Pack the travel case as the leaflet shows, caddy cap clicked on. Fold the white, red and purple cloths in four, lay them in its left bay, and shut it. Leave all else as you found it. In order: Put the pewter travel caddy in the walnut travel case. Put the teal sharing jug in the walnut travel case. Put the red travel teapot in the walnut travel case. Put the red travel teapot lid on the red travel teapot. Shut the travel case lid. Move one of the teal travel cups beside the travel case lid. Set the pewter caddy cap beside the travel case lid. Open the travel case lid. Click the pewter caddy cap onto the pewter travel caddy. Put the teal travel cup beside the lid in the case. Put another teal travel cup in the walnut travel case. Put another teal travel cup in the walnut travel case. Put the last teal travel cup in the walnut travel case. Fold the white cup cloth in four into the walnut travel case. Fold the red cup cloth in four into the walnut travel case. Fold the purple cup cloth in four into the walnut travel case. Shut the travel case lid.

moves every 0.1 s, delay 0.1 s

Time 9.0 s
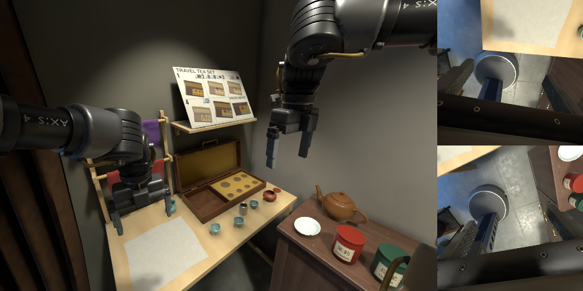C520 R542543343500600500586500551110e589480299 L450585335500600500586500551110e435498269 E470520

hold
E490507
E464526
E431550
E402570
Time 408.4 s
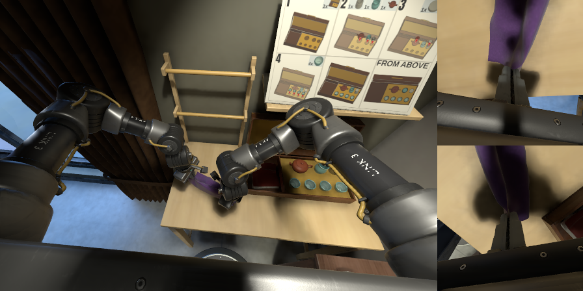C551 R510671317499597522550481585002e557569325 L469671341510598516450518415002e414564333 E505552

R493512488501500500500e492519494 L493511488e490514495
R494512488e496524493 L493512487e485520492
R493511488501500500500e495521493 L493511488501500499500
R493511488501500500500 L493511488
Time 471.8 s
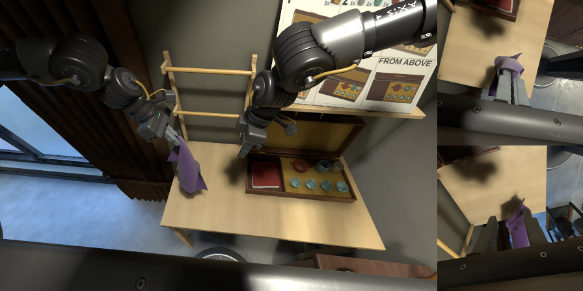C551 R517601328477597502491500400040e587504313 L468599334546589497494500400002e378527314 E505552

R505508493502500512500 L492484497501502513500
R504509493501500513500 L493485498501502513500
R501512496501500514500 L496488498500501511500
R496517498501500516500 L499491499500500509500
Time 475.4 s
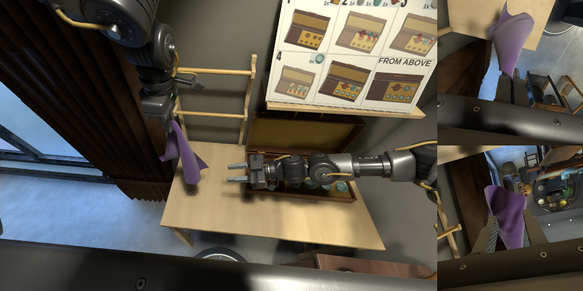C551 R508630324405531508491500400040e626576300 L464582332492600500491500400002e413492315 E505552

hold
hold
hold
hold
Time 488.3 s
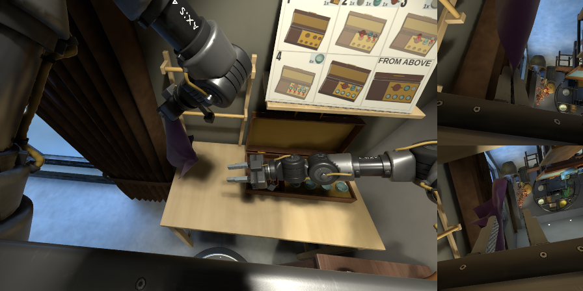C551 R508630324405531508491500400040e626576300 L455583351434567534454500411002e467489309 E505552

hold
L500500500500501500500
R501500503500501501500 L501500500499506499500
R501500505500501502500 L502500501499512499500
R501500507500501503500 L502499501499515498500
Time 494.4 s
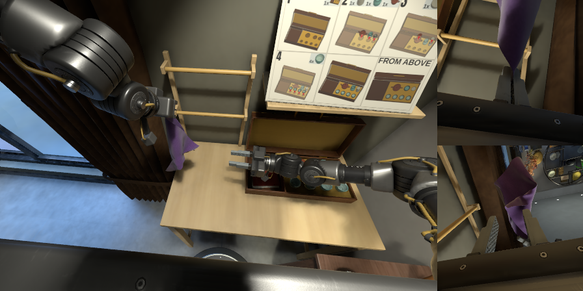C551 R510630341402507520480500402040e623588296 L460583354512572568402500518002e407491311 E505552

hold
hold
hold
hold
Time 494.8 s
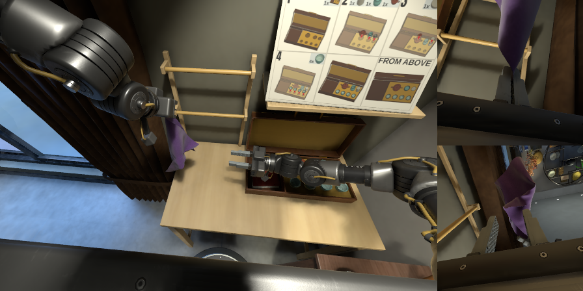C551 R510630341402507520480500402040e623588296 L460583354512572568402500518002e407491311 E505552

hold
hold
hold
hold
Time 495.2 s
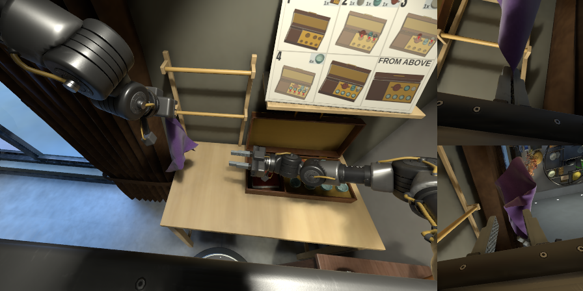C551 R510630341402507520480500402040e623588296 L460583354512572568402500518002e407491311 E505552

hold
hold
hold
hold
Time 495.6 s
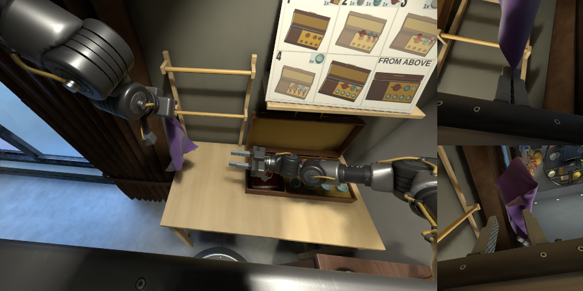C551 R510630341402507520480500402040e623588296 L460583354512572568402500518002e407491311 E505552

hold
hold
hold
hold
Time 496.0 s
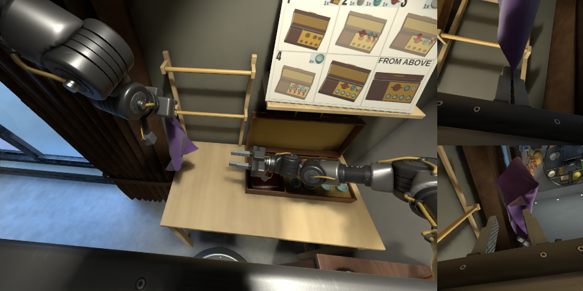C551 R510630341402507520480500402040e623588296 L460583354512572568402500518002e407491311 E505552

hold
hold
hold
hold
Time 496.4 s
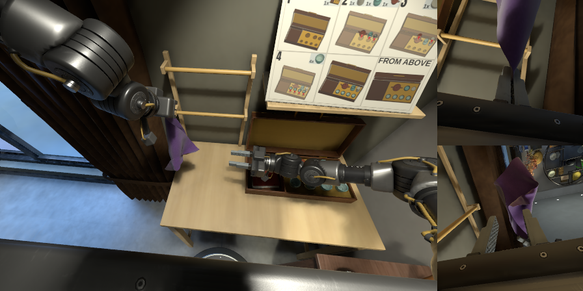C551 R510630341402507520480500402040e623588296 L460583354512572568402500518002e407491311 E505552

hold
hold
hold
hold
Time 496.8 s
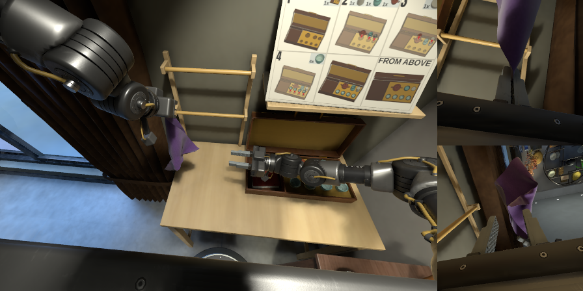C551 R510630341402507520480500402040e623588296 L460583354512572568402500518002e407491311 E505552

hold
hold
hold
hold
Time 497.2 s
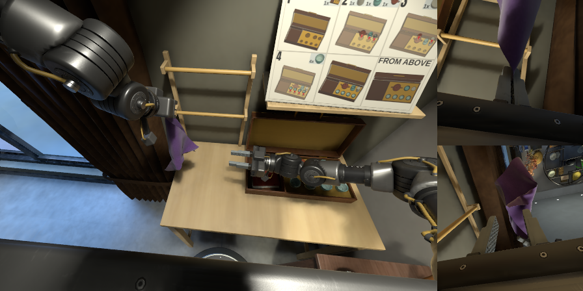C551 R510630341402507520480500402040e623588296 L460583354512572568402500518002e407491311 E505552

hold
hold
hold
hold
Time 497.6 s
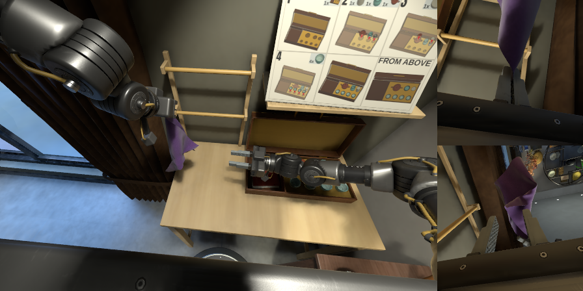C551 R510630341402507520480500402040e623588296 L460583354512572568402500518002e407491311 E505552

hold
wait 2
R495496503500500501500
R491492506501501502500
R488490507501501503500
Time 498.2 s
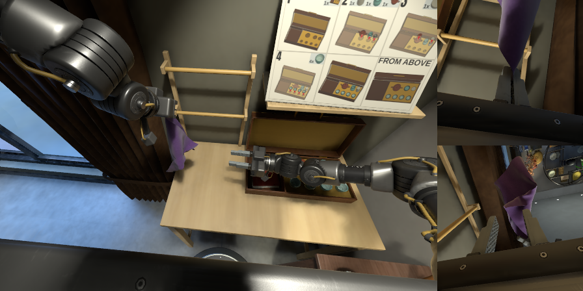C551 R510629341402507520480500402040e622589297 L460583354512572568402500518002e407491311 E505552

R488490507501501503500
R488490507501501503500e491500507
R488490507501501503500
R488490507500501503500
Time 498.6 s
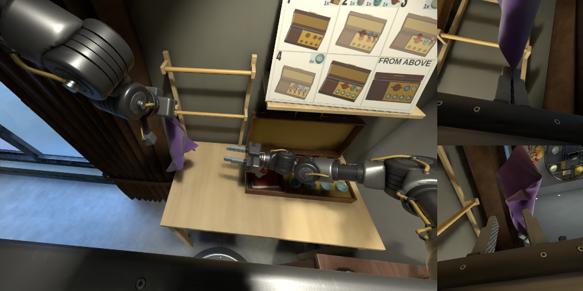C551 R505625344402503521479501402040e619590299 L460583354512572568402500518002e407491311 E505552

R489490508500501503500
R489490507501501503500
R490491506501501502500
R493494504
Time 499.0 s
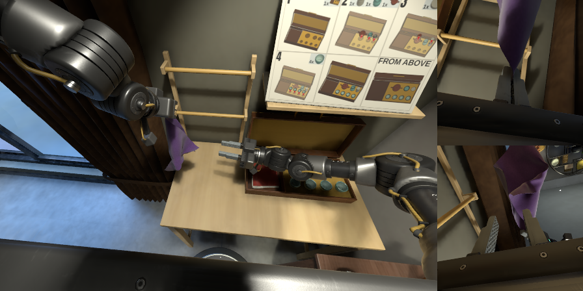C551 R500622347402498522478500402040e615590301 L460583354512572568402500518002e407491311 E505552

R497497502500501501500
hold
hold
hold
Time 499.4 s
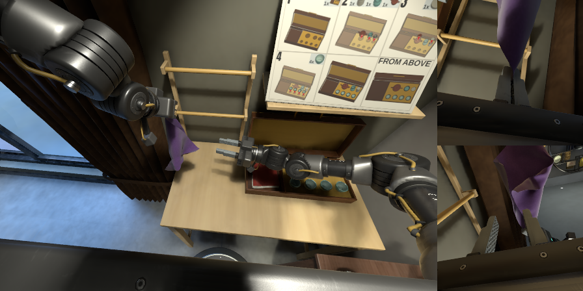C551 R498620349403497523477500403040e614591302 L460583354512572568402500518002e407491311 E505552

hold
hold
hold
R501500499
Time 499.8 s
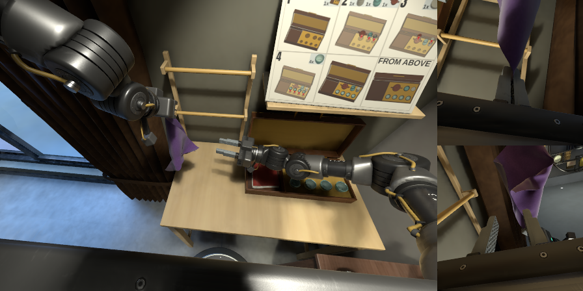C551 R498620349403497523477500403040e614591302 L460583354512572568402500518002e407491311 E505552

hold
hold
hold
hold
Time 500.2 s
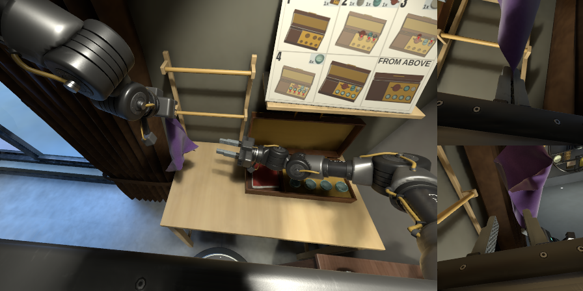C551 R499620348403497523477500403040e614591302 L460583354512572568402500518002e407491312 E505552

hold
hold
hold
R494505500500503499500
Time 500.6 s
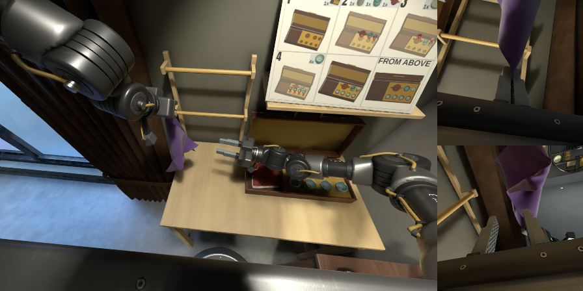C551 R499620348403497523477500403040e614591302 L460583354512572568402500518002e407491312 E505552

R489511500500506499500
R486514499500507499500
R487514499500508499500
R487514499499508499500
